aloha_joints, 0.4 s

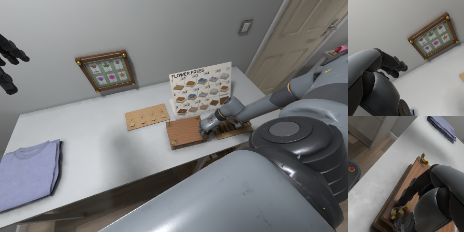R joints 46 93 -111 101 -9 30 40, 335 -357 84, 0 -1 -100, 19 98 0, 8, tips 17 29 123, 25 64 125, 6 44 75, -13 40 67. L joints 67 74 -29 132 78 -101 68, 498 161 578, 0 0 -100, -100 0 0, 96, tips 17 13 122, 29 -106 123, 6 -107 125, -18 -107 121. Torso joints 814. Base. Head -28 55. Camera 115 -34 758, 50 -27 -82, -47 -88 0
[1.176, 1.285, -0.506, 2.302, 1.368, -1.760, 1.178, 1.00, 0.017, 0.013, 0.122, 0.029, -0.106, 0.123, 0.006, -0.107, 0.125, -0.018, -0.107, 0.121, 0.800, 1.618, -1.933, 1.759, -0.164, 0.526, 0.706, 0.09, 0.017, 0.029, 0.123, 0.025, 0.064, 0.125, 0.006, 0.044, 0.075, -0.013, 0.040, 0.067, 0.814, 0.000, 0.000, 0.000, -0.490, 0.962]

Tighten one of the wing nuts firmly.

[1.175, 1.285, -0.505, 2.302, 1.368, -1.759, 1.178, 1.00, 0.017, 0.013, 0.122, 0.029, -0.106, 0.123, 0.006, -0.107, 0.125, -0.018, -0.107, 0.121, 0.630, 1.682, -1.795, 1.901, 0.130, 0.325, 0.599, 0.09, 0.016, 0.029, 0.124, 0.025, 0.064, 0.125, 0.006, 0.044, 0.075, -0.013, 0.040, 0.067, 0.814, 0.000, 0.000, 0.000, -0.492, 0.961]
